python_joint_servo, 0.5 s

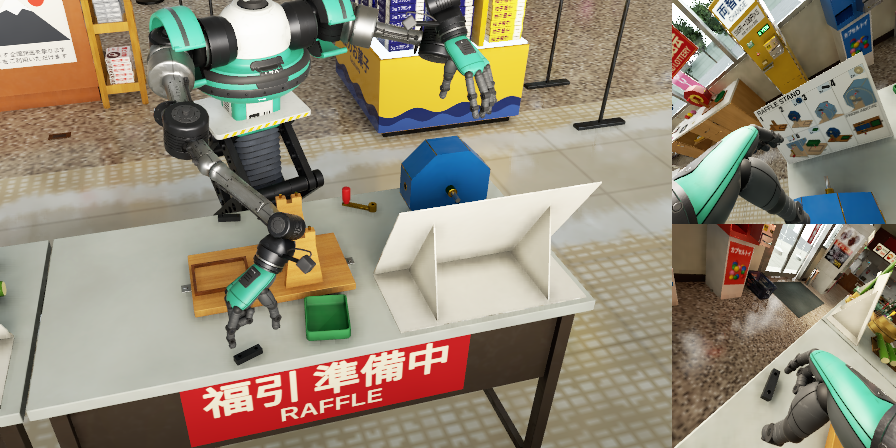R joints 83 21 -92 38 -131 83 -64, 669 -334 42, 10 0 -99, 3 -100 0, 54, tips 15 -1 124, 16 94 125, 6 43 74, -10 40 66, -21 39 59. L joints 76 51 -39 105 58 -97 36, 552 248 336, 0 0 -100, -100 0 0, 96, tips 15 12 123, 21 -106 124, 4 -106 125, -13 -107 122, -28 -104 102. Torso joints 237. Base. Camera 1565 -681 951, -71 42 -57, 52 85 -1
right.servo_j([1.444, 0.368, -1.600, 0.667, -2.279, 1.451, -1.124])
right.gripper.move(0.054)
right.move_thumb(0.015, -0.001, 0.124)
right.move_index(0.016, 0.094, 0.125)
right.move_middle(0.006, 0.043, 0.074)
right.move_ring(-0.010, 0.040, 0.066)
right.move_little(-0.021, 0.039, 0.059)
left.servo_j([1.329, 0.893, -0.688, 1.838, 1.020, -1.695, 0.637])
left.gripper.move(0.096)
left.move_thumb(0.015, 0.012, 0.123)
left.move_index(0.021, -0.106, 0.124)
left.move_middle(0.004, -0.106, 0.125)
left.move_ring(-0.013, -0.107, 0.122)
left.move_little(-0.028, -0.104, 0.102)
torso.move(0.237)
base.move(0.000, 0.000, 0.000)

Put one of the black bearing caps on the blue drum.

right.servo_j([1.445, 0.350, -1.603, 0.556, -2.278, 1.364, -1.225])
